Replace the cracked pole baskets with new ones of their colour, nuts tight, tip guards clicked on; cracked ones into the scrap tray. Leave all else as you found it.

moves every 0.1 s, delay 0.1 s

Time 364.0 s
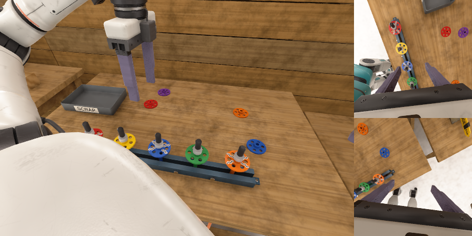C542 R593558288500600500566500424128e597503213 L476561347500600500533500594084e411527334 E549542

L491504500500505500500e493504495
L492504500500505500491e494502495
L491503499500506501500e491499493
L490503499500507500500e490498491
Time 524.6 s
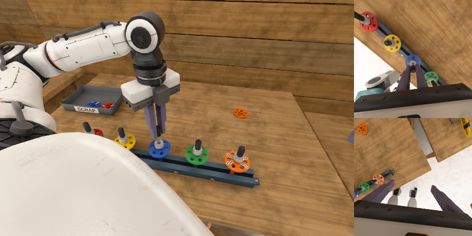C542 R593558288500600500566500424128e597503214 L486589332500600500577500564017e414540337 E549542

L500518500
L500515500
L500512500
L500511500
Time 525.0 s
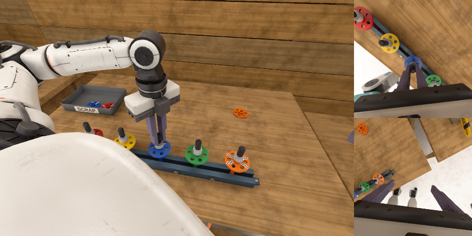C542 R593558288500600500566500424128e597503213 L486596332500600500577500564017e412539336 E549542

L500513499
L500514499
hold
hold
hold
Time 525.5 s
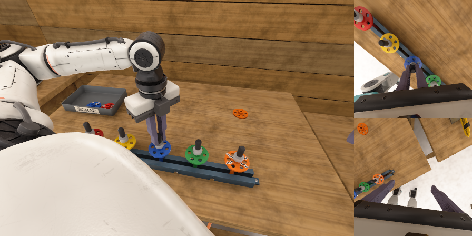C542 R593558288500600500565500424128e597503214 L486596333500600501577499564017e411539336 E549542

L500507499
L500502499499500500527
L500500499
hold
hold
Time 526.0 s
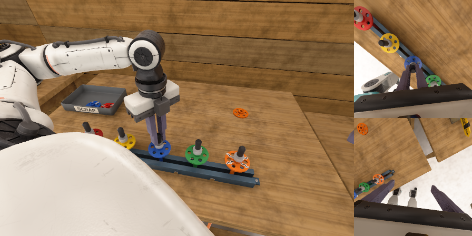C542 R593558288500600500565500424128e597503213 L486596332500600500577500564021e411539335 E549542

hold
hold
L500498500
L501487500
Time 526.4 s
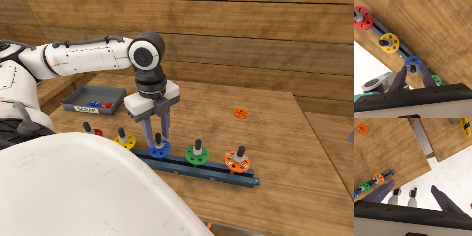C542 R593558288500600500566500424128e597503213 L486596332500600500577500564044e411539335 E549542

L503476500500504500500
L513474498500522500500
L526478495500540500500e544524523
L539487492500549501500e556511525
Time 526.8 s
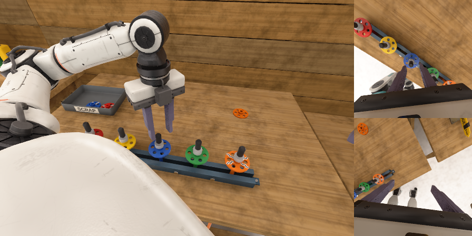C542 R593558288500600500566500424128e597503214 L488587332501600500585499553044e417543339 E549542

L547494490500551501500e557498522
L551498489500550500500e552488517
L553501489500550499500e551480511
Re500497499 L554502490500550499500e548475507
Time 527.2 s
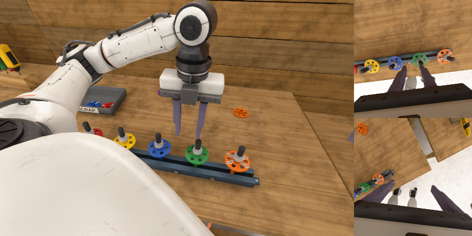C542 R593558288500600500565500424128e597503214 L507583327499600500598501480044e441543348 E549542

Re499499499 L554502490500549499500e548479503
L554502489500549498500e547485499
Re501502500 L552502489499548498500e547489495
L542502491499539499500e538496494
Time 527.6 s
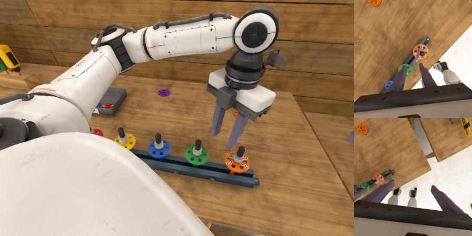C542 R593558288500600500566500424128e597503213 L531584323499600500558501418044e464535349 E549542

L530502494500527499500e528500494
L517501497500514498500
L506500499500505498500
hold
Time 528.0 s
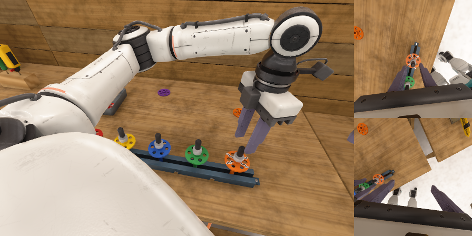C542 R593558288500600500565500424128e597503214 L544585320499600500517500401044e477533347 E549542

hold
hold
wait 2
L500515499
L500528499
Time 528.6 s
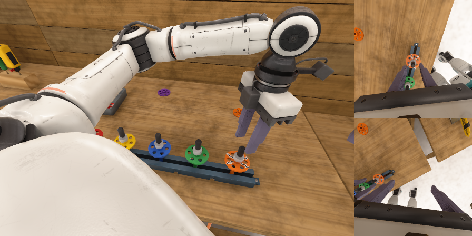C542 R593558288500600500566500424128e597503214 L545585320500600500517500401044e476533347 E549542

L500527500
L500519500
L500510500
hold
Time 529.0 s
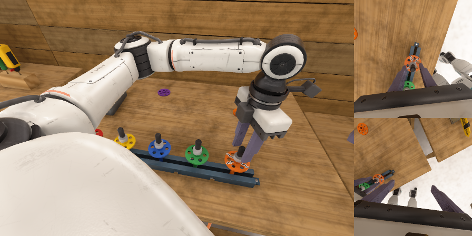C542 R593558288500600500566500424128e597503213 L545595320500600500517500401044e476539347 E549542

hold
L500499500499500500460
L500499500499500500460
L500500500500500500460
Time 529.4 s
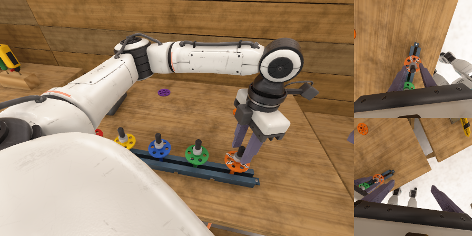C542 R593558288500600500565500424128e597503214 L545596320500600500517500401044e475539347 E549542

hold
L500500500500500500475
hold
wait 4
L500494500
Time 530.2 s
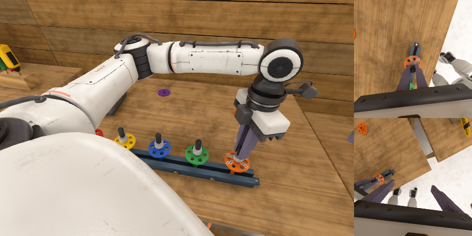C542 R593558288500600500566500424128e597503214 L545596320500600500517500401016e475539347 E549542

L500486500
L501473501500498500500
L502471504500495500500
L509485515500491501500
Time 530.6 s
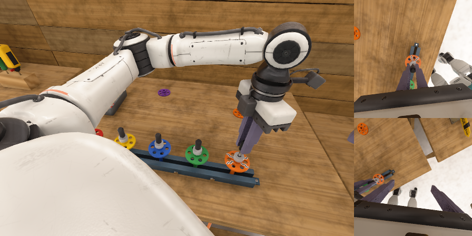C542 R593558288500600500566500424128e597503214 L545588320500600500519499402016e476537347 E549542

L515502525500488501500e507498498
L517521528500489500500e505506499
L516535527501492499500e504513499
L515543525501493499500e506518498
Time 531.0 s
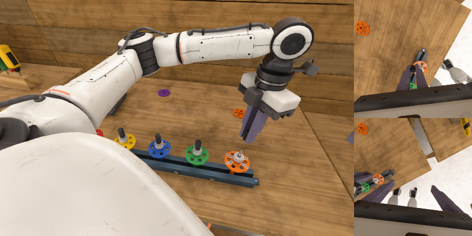C542 R593558288500600500566500424128e597503214 L551592330499600499534499406016e479536346 E549542

L514544523501494499500e505517498
L512546520501494499500
L510547516501493499500
L507544511500494500500
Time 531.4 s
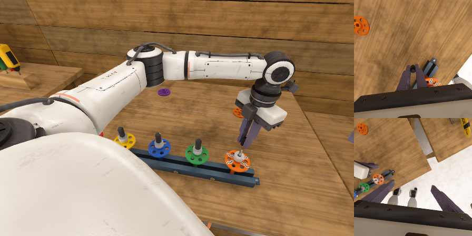C542 R593558288500600500565500424128e597503214 L557611340500600500544500410016e482543345 E549542

L504540507500495500500
L502529503501497499500
L500518501
L500508500
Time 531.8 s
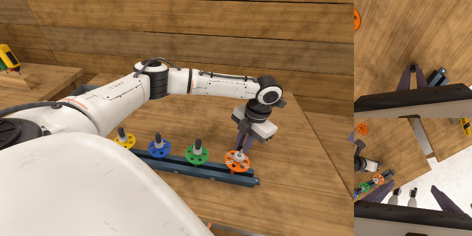C542 R593558288500600500566500424128e597503213 L558625342500600500549500413016e484551343 E549542

hold
L500501500
hold
L500501500500500500528
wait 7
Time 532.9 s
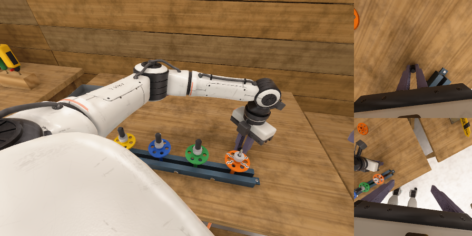C542 R593558288500600500566500424128e597503214 L558627343500600500549500413016e484552343 E549542

hold
hold
L500497500
L500486500500503500500
L500473500500506500500
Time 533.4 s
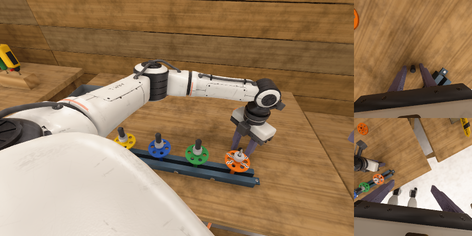C542 R593558288500600500566500424128e597503214 L558627342500600500549500413044e484552343 E549542

L500460500500509500500
L500452500500512500500e500476503
L500449500500513501500e500473502
Re500499500 L499449497499513501500
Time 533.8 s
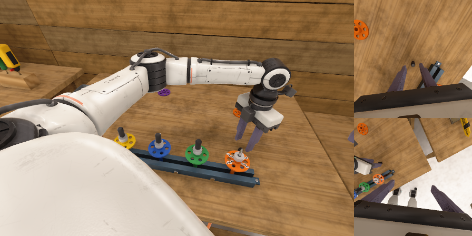C542 R593558288500600500566500424128e597503214 L558611343501600500537500407044e483544345 E549542

L494452489499513501500
L488457480500514500500
L481470470500514500500
L477481463500514500500
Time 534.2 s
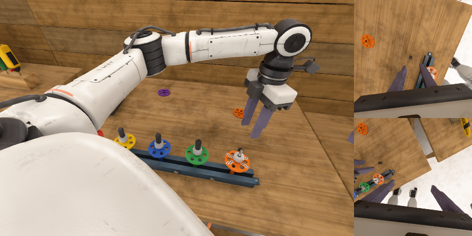C542 R593558288500600500566500424128e597503214 L556590338500600500517500401044e482534346 E549542

L477498461500515501500
L479513465499516501500
L487529478499514501500
L495537491499512500500
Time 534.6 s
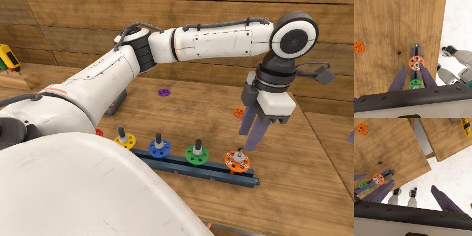C542 R593558288500600500566500424128e597503214 L547587324500600501497501400044e477535347 E549542

L499531498499507500500
L500520500500503500500
L500509500
hold
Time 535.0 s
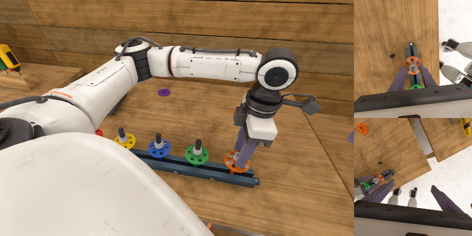C542 R593558288500600500566500424128e597503213 L545600320500600500482500402044e475541347 E549542

hold
L500500500499500500460
L500500500499500500460
L500500500500500500460
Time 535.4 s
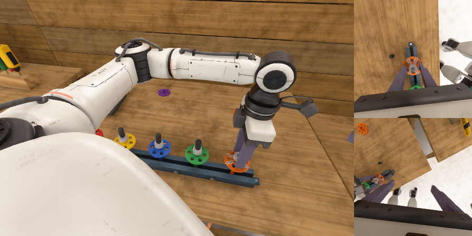C542 R593558288500600500566500424128e597503213 L545601320500600500482500402044e475541347 E549542

hold
L500500500500500500464
hold
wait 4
L500500500500475500500
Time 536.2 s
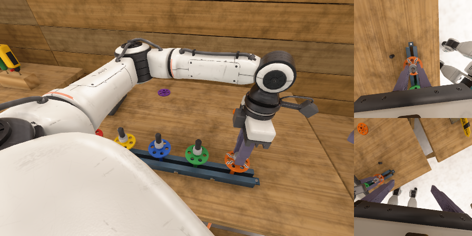C542 R593558288500600500566500424128e597503213 L545601320500600500482500402027e475541347 E549542

L500500500500451500500e500498500
L500500500500442500500
L500500500500442500500
L500500500500442500500
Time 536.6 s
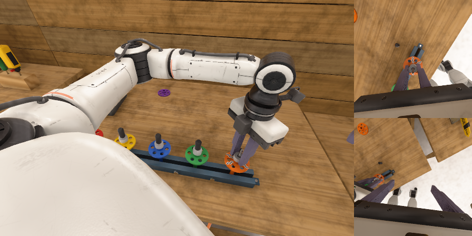C542 R593558288500600500566500424128e597503213 L545602320500600500549500413027e475541347 E549542

L500500500500441500500e501498500
L500500500500441500500
L500500500500441500500
L500500500500442500500
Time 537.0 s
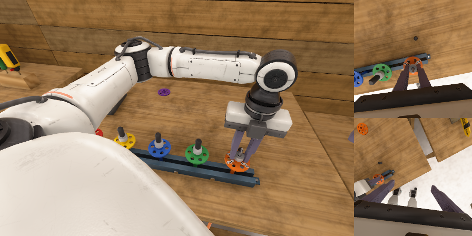C542 R593557288500600500565500424128e597503214 L545600320500600500599500483027e475541347 E549542

L500500500500442500500
L500500500500441500500
L500500500500441500500e500499500
L500500500500442500500
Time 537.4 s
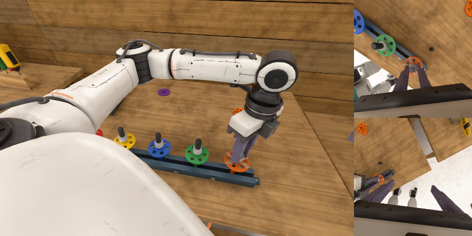C542 R593558288500600500566500424128e597503214 L545601320500600500575500566027e475542347 E549542

L500500500500442500500
L500500500500441500500
L500500500500441499500e500498500
L500500500500442500500
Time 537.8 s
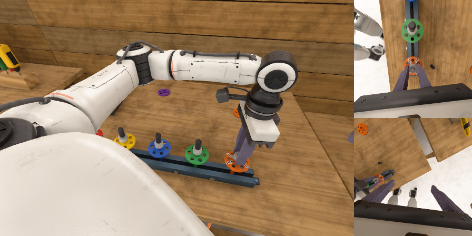C542 R593558288500600500566500424128e597503214 L545601320500600500497500600027e476543347 E549542

L500500500500442500500
L500500500500442500500
L500500500500441500500
L500500500500441500500e500498500
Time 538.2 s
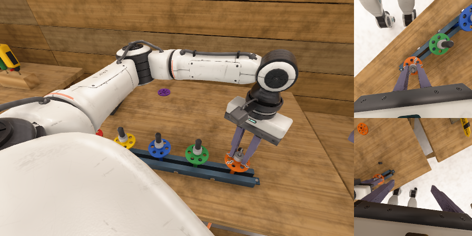C542 R593558288500600500565500424128e597503213 L545600320500600500421500561027e476543347 E549542

L500500500500442500500
L500500500500442500500
L500500500500441500500
L500500500500441500500
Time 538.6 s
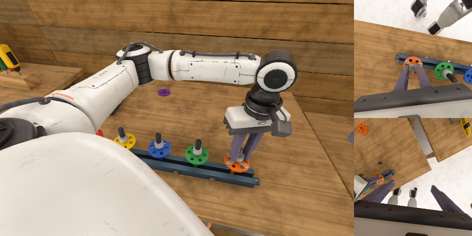C542 R593558288500600500566500424128e597503214 L545601320500600500403500477027e475543347 E549542

L500500500500445500510e500499500
L500500500500464500500
L500500500500489500500
L500500500500521500500
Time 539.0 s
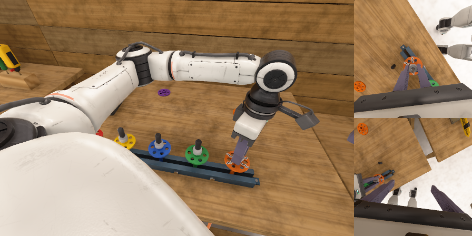C542 R593558288500600500566500424128e597503213 L545601320500600500435500424027e475543347 E549542

L500500500500546500500
L500500500500556500500
L500500500500558500500
L500500500500559500500e501496500
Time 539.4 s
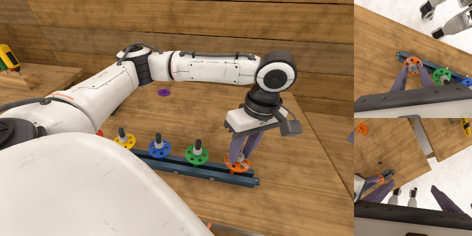C542 R593558288500600500566500424128e597503213 L545601320500600500402500479037e475544347 E549542

L500500500500559500500
L500500500501558500500
L500500500500558500500
L500500500500558500500
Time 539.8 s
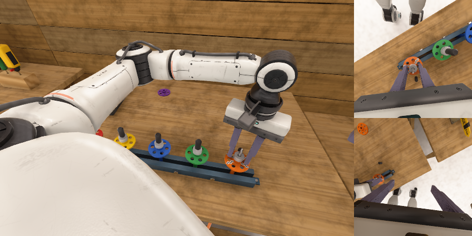C542 R593558288500600500565500424128e597503213 L545601320500600500416500554037e475543347 E549542

L500500500500558500500e500497500
L500500500500559500500
L501499500500559500500
L500500500500558500500
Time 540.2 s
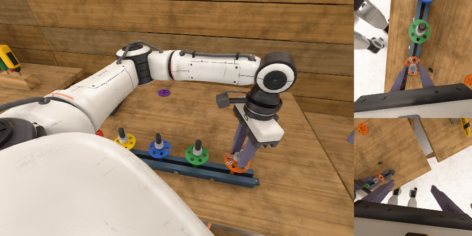C542 R593558288500600500566500424128e597503214 L545601320500600500500500600037e475543347 E549542

L500500500500558500500e501497500
L500500500500559500500
L500500500500559499500
L500500500500558500500
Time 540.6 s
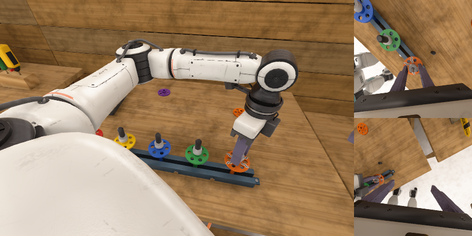C542 R593558288500600500565500424128e597503213 L545600320500600500577500564037e475542347 E549542

L500500500501558500500e501496500
L500500500500558500500
L499500500500558500500
L500500500500558500500
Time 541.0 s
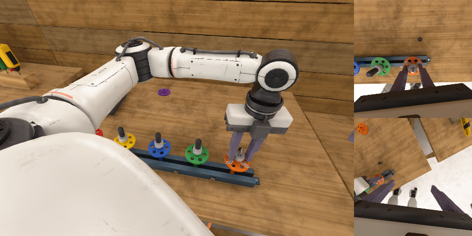C542 R593557288500600500565500424128e597503214 L545600320500600500598500481037e475541347 E549542

L500500500500559500500
L500500500500559500500e500497500
L500500500500558500500
L500500500500558500500
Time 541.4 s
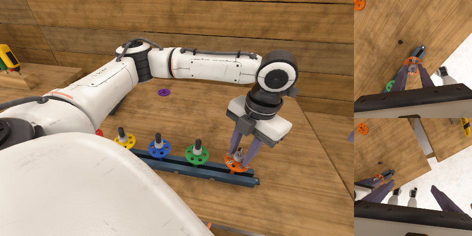C542 R593558288500600500566500424128e597503214 L545601320500600500556500417037e475541347 E549542

L500500500500555500463
L500500500500536500500
L500500500500515500500
L500500500500504500500
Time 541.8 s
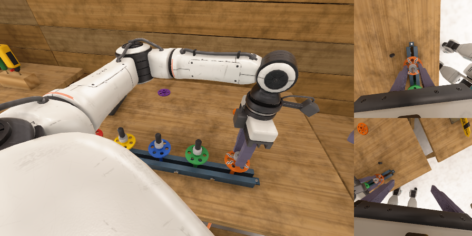C542 R593558288500600500566500424128e597503214 L545601320500600500484500401037e475541347 E549542

hold
hold
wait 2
L500500500499476500500e500498500
L500500500499451500500
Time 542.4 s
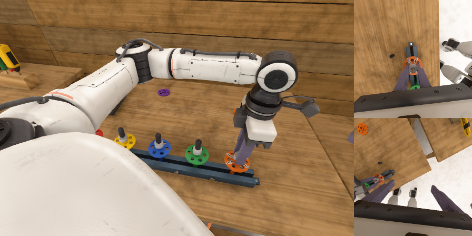C542 R593558288500600500565500424128e597503213 L545601320500600500482500402026e475541347 E549542

L500500500500442500500
L500500500500442500500
L500500500500442499500e500498500
L500500500500441499500
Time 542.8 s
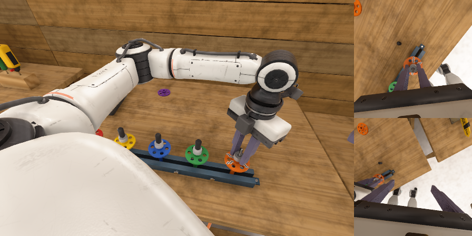C542 R593558288500600500566500424128e597503213 L545601320500600500558500419026e476542347 E549542

L500500500500441499500
L500500500500442499500
L500500500500442499500e499500500
L500500500500441499500
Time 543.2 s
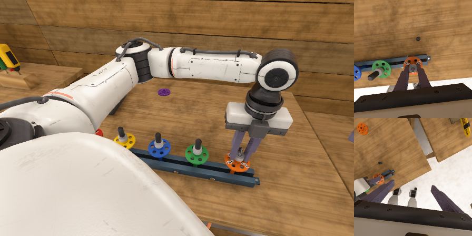C542 R593557288500600500566500424128e597503214 L545600320500600500600500494026e475541347 E549542

L500500500500441499500
L500500500500442500500e500500500
L500500500500442500500
L500500500500441500500
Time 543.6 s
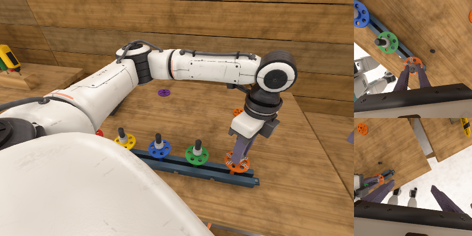C542 R593558288500600500566500424128e597503213 L545601320500600500576500566026e475542347 E549542

L500500500500441500500
L500500500500442500500e500499500
L500500500500442500500
L500500500500441500500
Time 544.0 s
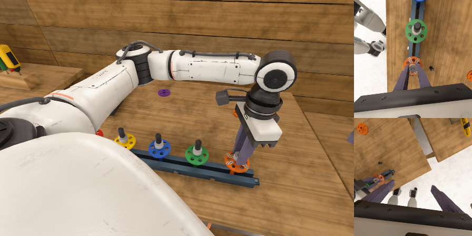C542 R593558288500600500566500424128e597503213 L545601320500600500486500599026e475543347 E549542

L500500500500441500500
L500500500500442500500e501498500
L500500500500442500500
L500500500500441500500
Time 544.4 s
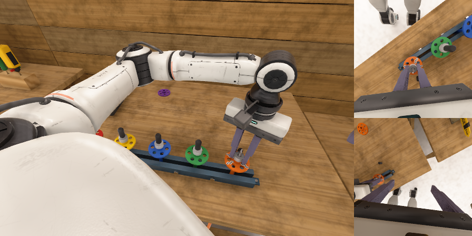C542 R593558288500600500565500424128e597503213 L545600320500600500415500552026e475542347 E549542

L500500500500441500500
L500500500500442500500
L500500500500442500500e500499500
L500500500500445500511
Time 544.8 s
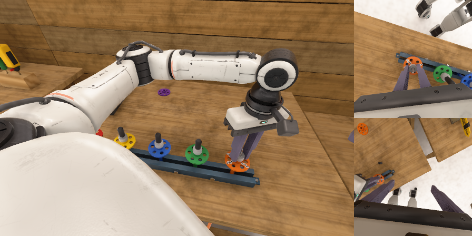C542 R593557288500600500565500424128e597503214 L545600320500600500406500467026e475543347 E549542

L500500500500464500500
L500500500500489500500
L500500500500520500500
L500500500500545500500
